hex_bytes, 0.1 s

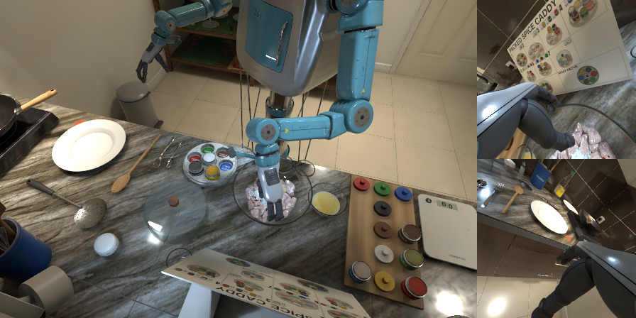R -372 693 1041, 0 100 0, -79 0 -61, 96, tips 15 -12 123, 21 106 124, 4 106 125. L 77 681 382, 0 100 1, -34 -1 94, 60, tips 15 -9 125, 24 -84 126, 6 -84 125. Base. Camera 796, -1 78 63, 100 1 0

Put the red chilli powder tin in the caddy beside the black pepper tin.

80080080080080080000080080080080080080080080080075F7047F77FE7F7759600800800800800800800800800800800800800
